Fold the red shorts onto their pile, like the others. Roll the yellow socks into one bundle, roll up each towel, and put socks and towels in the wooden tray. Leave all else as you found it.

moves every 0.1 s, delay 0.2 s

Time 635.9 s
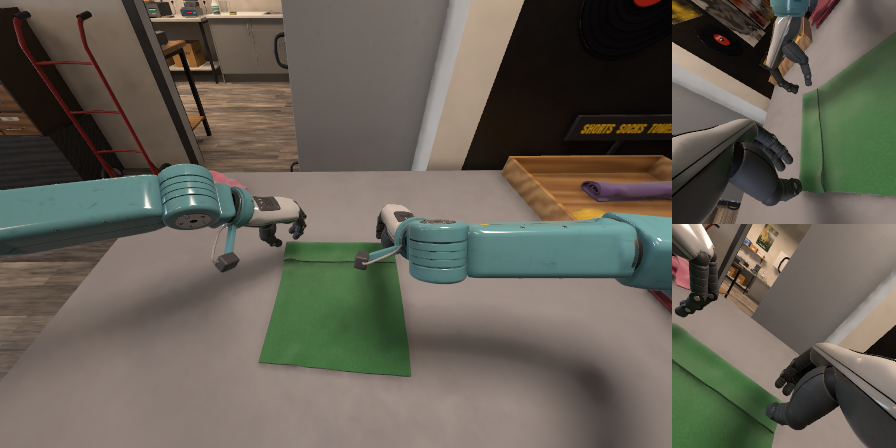C543 R523600344491596525505475597023t515528624i521566626m504565626e598552293 L474598346497597524421512440022t515472624i521435625m504434625e392546288 E500543

R497500506492500501500 L505501506491484499500
R498501507492500500500 L506502506491484499500
R498501507491500500500 L506503506492485499500
R497502507491500501500 L505503506492484498500
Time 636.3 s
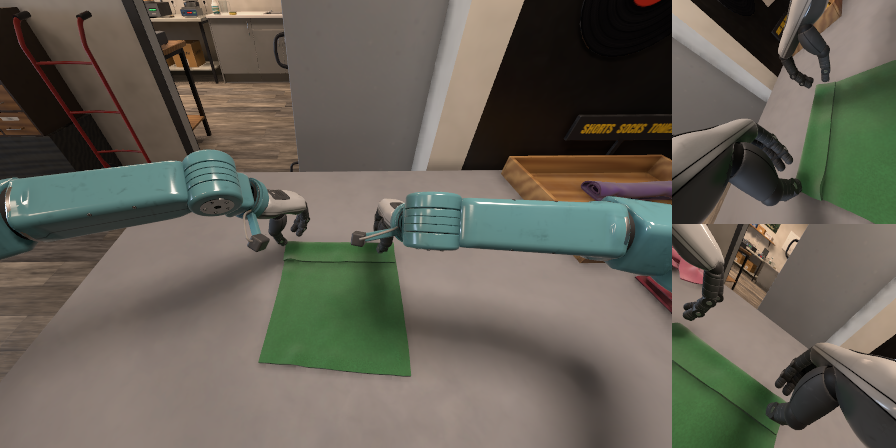C543 R522600346491599514505486599023t515528624i521566626m504565626e596550294 L476598348494599511436505424022t515472624i521435625m504434625e397546291 E500543

R497503507492500501500 L505504506491484498500e516497509
R498503508492500500500 L506504507492484498500
R498503508491500500500 L506504507492484498500
R497504508491500500500 L505505507492484498500
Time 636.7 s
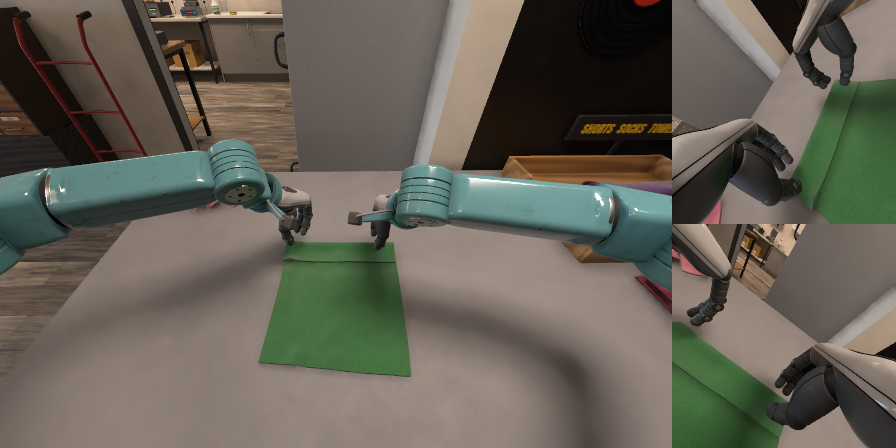C543 R521601349491600499505501600023t515528624i521566626m504565626e592549296 L479600351496600495459494409022t515472624i521435625m504434625e406545296 E500543

R497504508492500500500 L505506507492484497500
R498505508492500501500e489497505 L506507507493484497500
R498505508492500501500 L506507506493484497500
R498504507493500501500 L504506505494487498500
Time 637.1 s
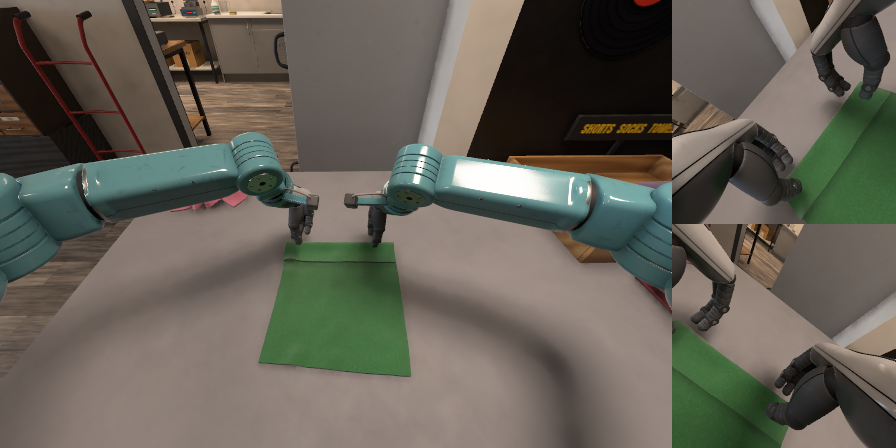C543 R520603352490599486505515599023t515528624i521566626m504565626e588548298 L482602353503598483481483403022t515472624i521435625m504434625e413547299 E500543

R498504504495500500500 L503505504496491499500
R499502502 L502502502499495499500
hold
L500500500500500500500
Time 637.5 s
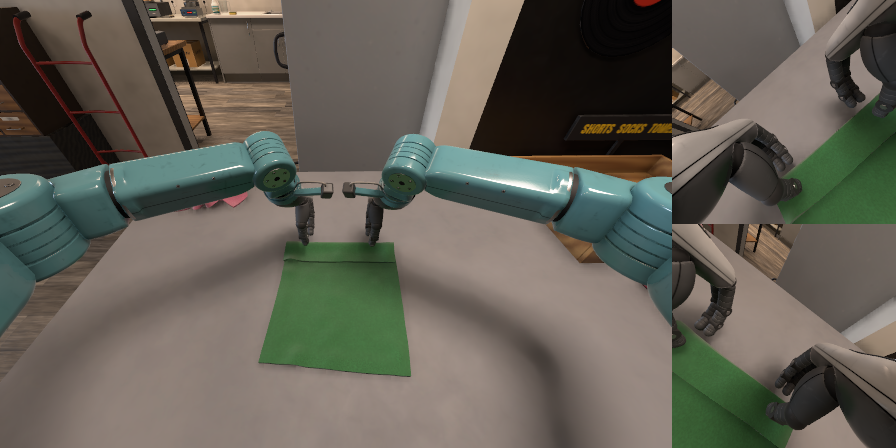C543 R519604354490597479505522597023t515528624i521566626m504565626e585548300 L483605354508597477495477403022t515472624i521435625m504434625e417548300 E500543

hold
hold
R500502501 L500502500
R500504502 L500504501501500500500
